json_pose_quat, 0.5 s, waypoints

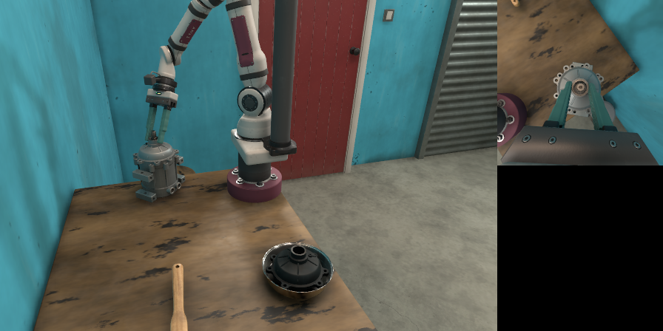R 283 -72 174, 30 37 -88, 78 -62 0, 31. Camera 280 920 576, -24 -85 -46, -96 27 0
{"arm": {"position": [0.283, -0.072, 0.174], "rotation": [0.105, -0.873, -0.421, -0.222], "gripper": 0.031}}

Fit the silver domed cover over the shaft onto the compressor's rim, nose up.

{"arm": {"rotation": [0.100, -0.873, -0.423, -0.222], "gripper": 0.060}}
